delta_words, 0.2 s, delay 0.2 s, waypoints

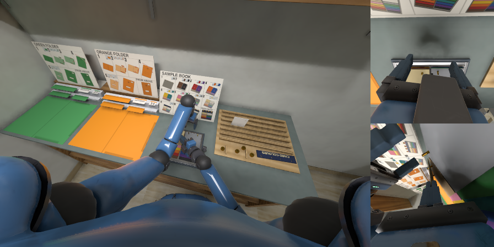R -27 674 376, -53 29 80, -10 91 -39, 1. L 17 669 474, 1 100 8, 91 2 -41, 94. Base. Camera 731, 0 81 58, 100 0 0

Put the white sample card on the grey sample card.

R left 1 near 1 tipaway 0 open 21 L away 1 ccw 1 B500500500
